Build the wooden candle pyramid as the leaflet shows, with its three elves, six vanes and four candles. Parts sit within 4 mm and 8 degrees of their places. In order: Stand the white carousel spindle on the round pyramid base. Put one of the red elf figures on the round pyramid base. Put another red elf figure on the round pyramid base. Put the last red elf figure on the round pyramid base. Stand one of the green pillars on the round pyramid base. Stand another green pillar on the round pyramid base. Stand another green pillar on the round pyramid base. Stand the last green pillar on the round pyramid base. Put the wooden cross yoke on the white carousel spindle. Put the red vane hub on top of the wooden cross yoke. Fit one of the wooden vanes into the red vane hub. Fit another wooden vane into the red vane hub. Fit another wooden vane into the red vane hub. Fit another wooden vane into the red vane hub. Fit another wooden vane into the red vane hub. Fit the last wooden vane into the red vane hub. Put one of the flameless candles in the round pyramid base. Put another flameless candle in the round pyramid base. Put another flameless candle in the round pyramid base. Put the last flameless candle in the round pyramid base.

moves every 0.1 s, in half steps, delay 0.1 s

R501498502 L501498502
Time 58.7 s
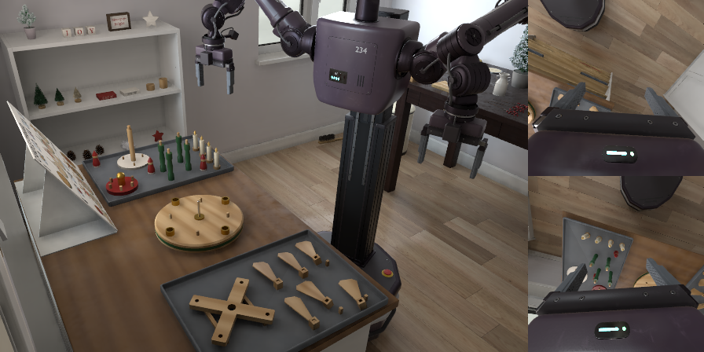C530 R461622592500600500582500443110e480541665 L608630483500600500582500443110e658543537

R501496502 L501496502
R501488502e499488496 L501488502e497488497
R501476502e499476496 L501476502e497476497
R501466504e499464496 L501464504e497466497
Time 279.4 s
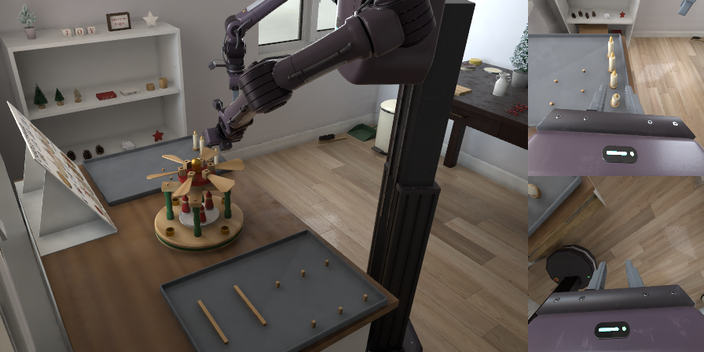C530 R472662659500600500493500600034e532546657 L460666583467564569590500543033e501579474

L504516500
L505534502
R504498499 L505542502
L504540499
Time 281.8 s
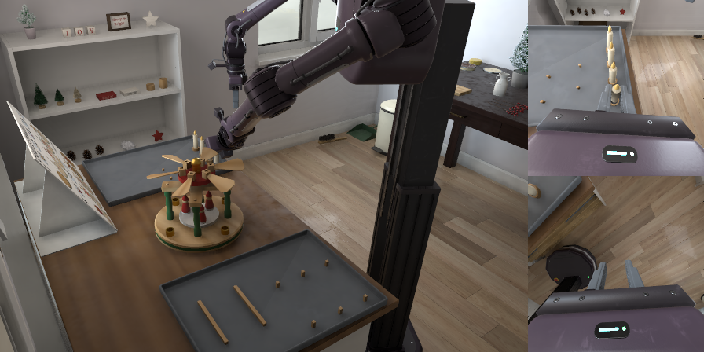C530 R472662659500600500493500600034e532546657 L460669583467564569590500543015e503581475

L502408499e472448472
L501400497e473442474
L500398489
L496400478502502499500
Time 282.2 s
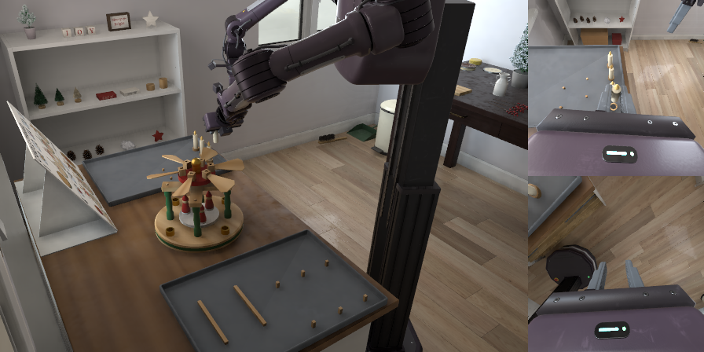C530 R472662659500600500493500600034e532546657 L460651583467564569590500543015e498572469

L491414454503504501500
L485430433503508501500
L481454417504510500500
L479474405504510500500
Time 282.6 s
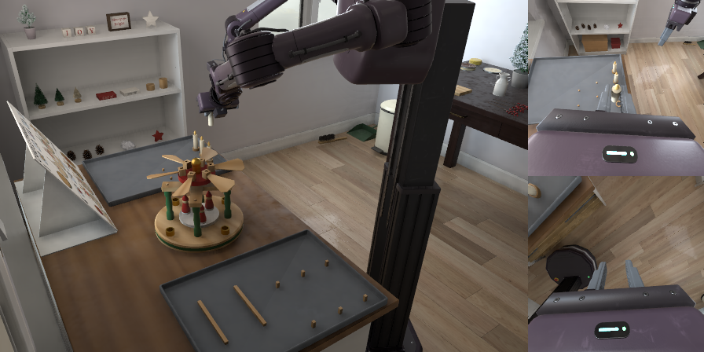C530 R472662658500600500493500600034e532546657 L457633569470563572592500538015e497558452

L479488399504510500500
L478490402505510502500
L478492402503510503500
L480492401503510501500
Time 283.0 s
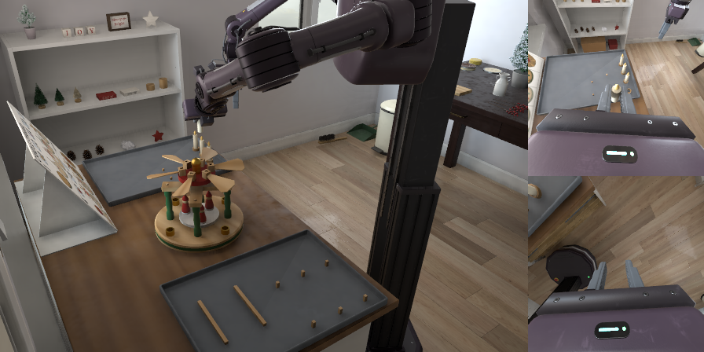C530 R472662658500600500493500600034e532546657 L452631550474560575595500532015e502555439

L480492401504510500500e527476453
L479490399504510500500e526478460
Re495506498 L477490400503510501500
L478492402503510501500
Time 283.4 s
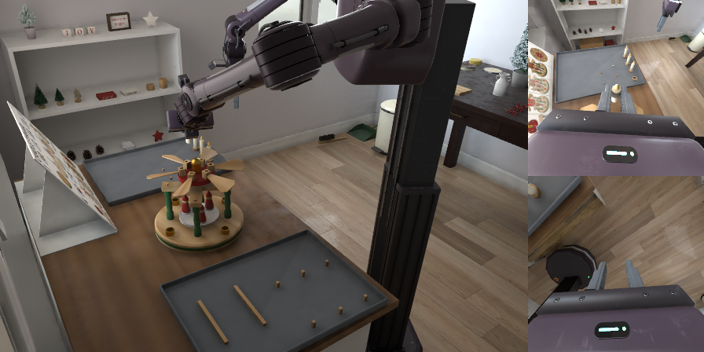C530 R472662658500600500493500600034e533546657 L447628525480558579597500524015e511549425

L480492401504510500500
R501496497500500500500 L480490401504510500500
L479492399504510500500
L480494401504510500500
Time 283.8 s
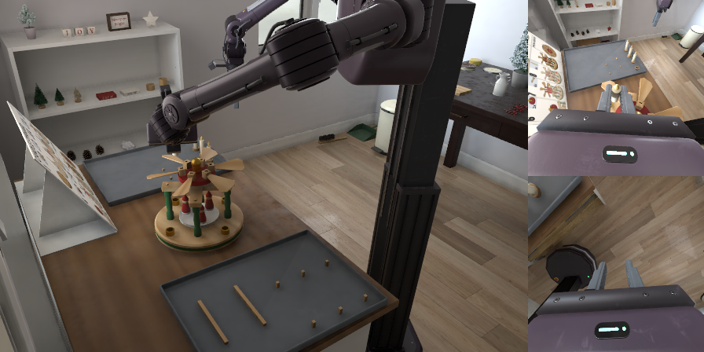C530 R473662658500600500493500600034e533547657 L443627506485556582598500517015e515548420

L480500401503510501500
L479512405503510501500
R502498499 L483538421502508499500
L489568438502506499500
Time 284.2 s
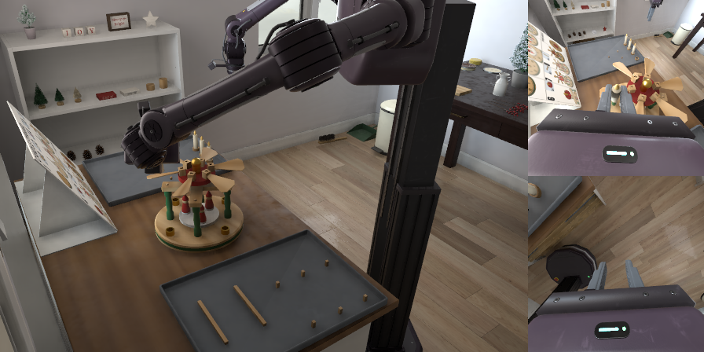C530 R472662658500600500493500600034e533547657 L437631482492553584600500509015e515550421

L495588464
L498596484
L502594495
L504588500
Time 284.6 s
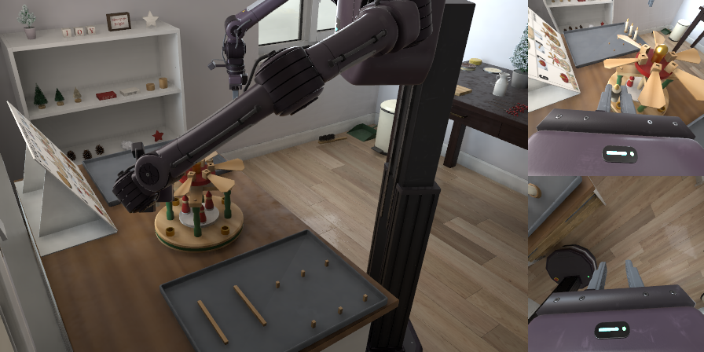C530 R472662658500600500493500600034e533547657 L436651477494553585600499507015e510565430

L508572505
L512554510
L516534513
L519518516
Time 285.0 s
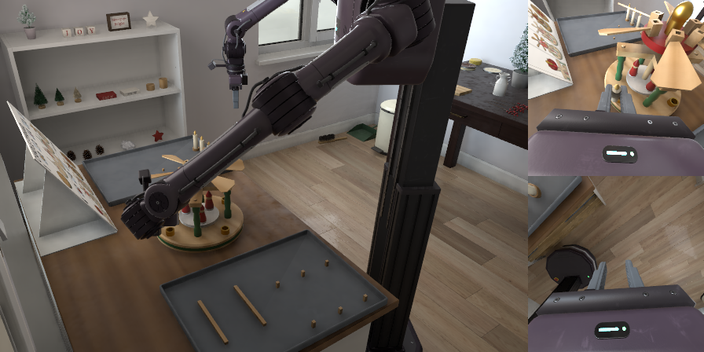C530 R472662659500600500493500600034e533547657 L438664479493553585600500508015e510575438

L519508516
L516502513
L512500508
hold
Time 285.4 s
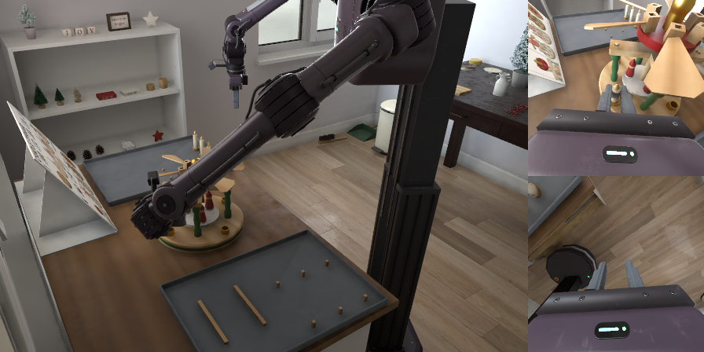C530 R472662658500600500493500600034e533547657 L441666483493553585600500508015e511574436

hold
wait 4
L504500499
L504504500
L505508502501502502500
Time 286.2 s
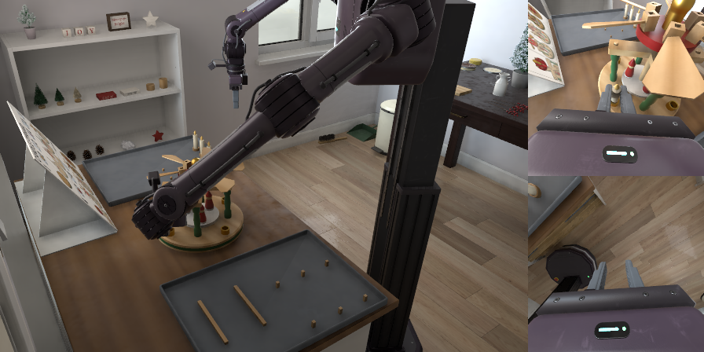C530 R472662658500600500493500600034e533547657 L441667483493553585600500508015e511575437

L504508500
L502506499
L502504499498500501500
L504504499494500500500
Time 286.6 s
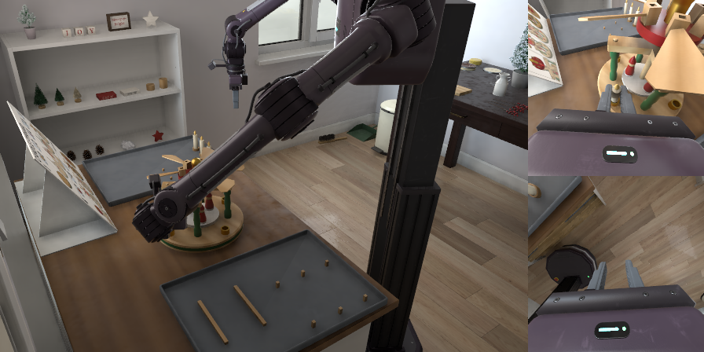C530 R472662659500600500493500600034e533547657 L441668483494553585600501507015e511577438

L503504501489500498500
L503506503484500497500
L501506504485500499500
L503508503487500501500
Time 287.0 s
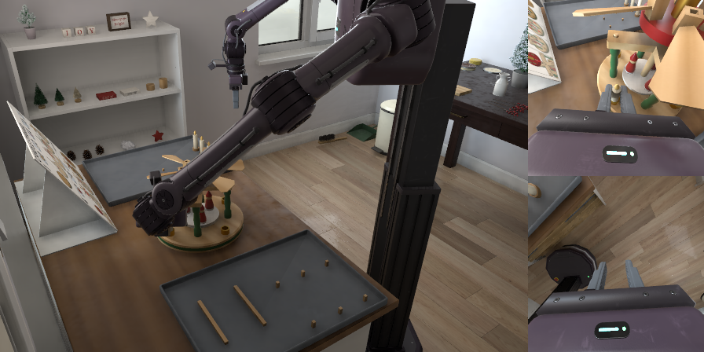C530 R472662659500600500493500600034e533547657 L441670484494562579600500507015e509573438

L504510500
L504508499
L504504499
hold
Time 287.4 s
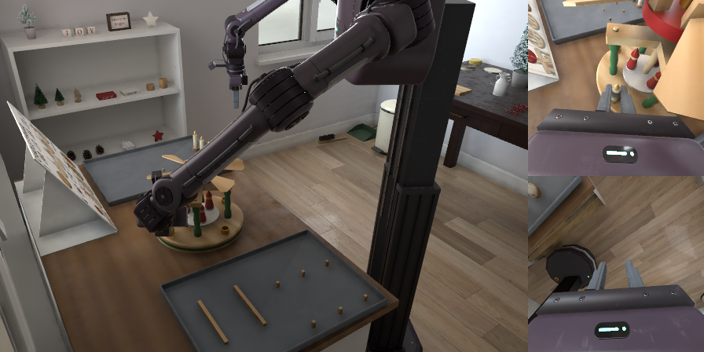C530 R472662658500600500493500600034e533547657 L441672484494564577600500507015e509573439

hold
L502498499500500500514
hold
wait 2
L504498499
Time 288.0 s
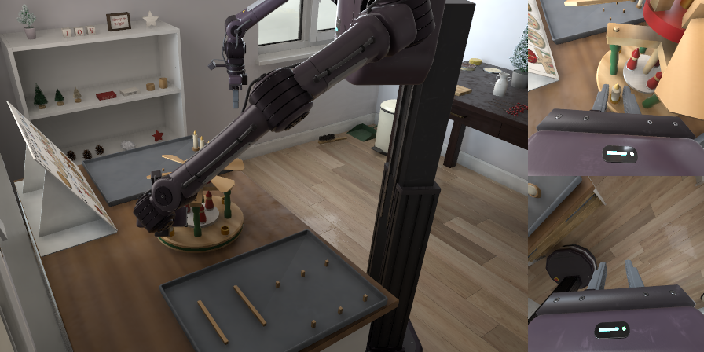C530 R472662658500600500493500600034e533547657 L441672484494564577600500507029e508573439

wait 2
R500496496 L505496496
R492490486500498506500 L505482479
R482484475499494515497 L505468462498500501500
R471486462498490522500 L511456451491500499500
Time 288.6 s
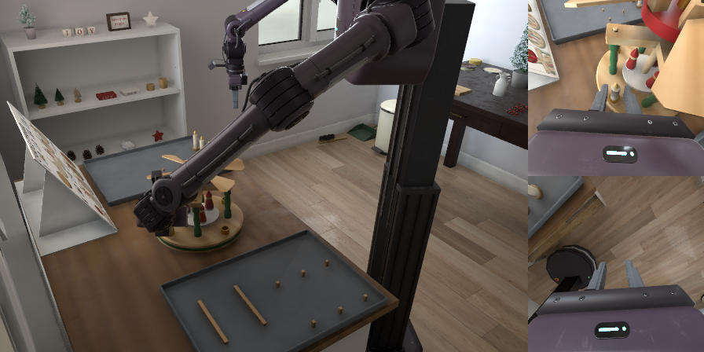C530 R471661657498600500492500600034e533546658 L441671483494564577600500507029e509572437

R464494450497488527500 L523452447482500498500
R458500445497488531500 L529458442474500499500
R455502442496486534500 L536468437467500498500e517432461
R455502442493486533500 L537474435464500496500e521450466
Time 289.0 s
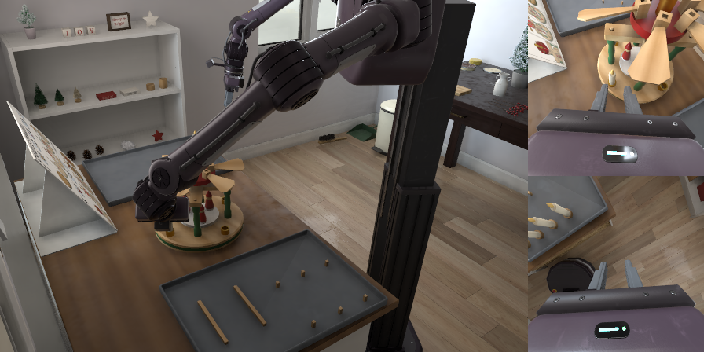C530 R463660647479598497484500599031e538546659 L445662471494573568600501507029e511556426

R455502442493486533500 L539474434464500496500e523458470
R455502442491486533500 L539474434463500497500e524462474
R456502440491486533500 L539474434463500497500e522472474
R456502440491486531500 L539474434463502497500e520474480
